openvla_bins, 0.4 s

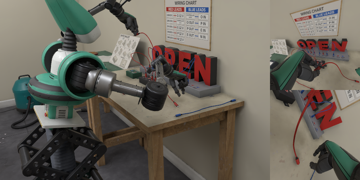R 246 15 1522, 33 94 7, 69 -29 66, 11, tips 15 28 125, 15 65 125, 6 43 75, -10 40 66, -22 40 59. L 5 -324 1613, 38 92 11, -48 30 -82, 1, tips 16 -35 124, 16 -56 125, 6 -45 62, -10 -42 56, -22 -42 51. Base. Camera 578, -6 -95 -31

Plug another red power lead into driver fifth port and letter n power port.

110 151 137 128 160 145 30 128 128 128 128 128 128 128 128 128 128 128 128 128 128 128 128 128 128 128 128 128 0 128 128 128 128 128 128 128 128 128 128 128 128 128 128 128 128 128 128
